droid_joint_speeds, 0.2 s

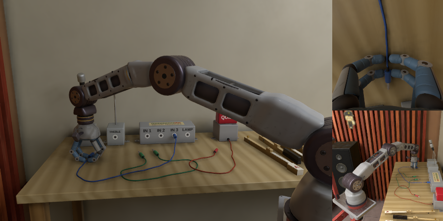R joints 5 65 45 0 71 -23, 1074 -72 -3, 0 0 -100, 95 30 0, 8, tips 18 -13 130, 18 11 130, -18 14 130, -18 -14 131. Torso joints 314. Base. Camera 422 625 396, 41 -88 -22, -91 -42 0

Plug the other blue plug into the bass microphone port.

[0.00, 0.00, 0.00, 0.00, 0.00, 0.00, 1.00, 0.000, 0.018, 0.000, 0.000, -0.015, 0.000, 0.000, 0.000, 0.000, 0.000, 0.000, 0.000, 0.000, 0.000, 0.000, 0.00]
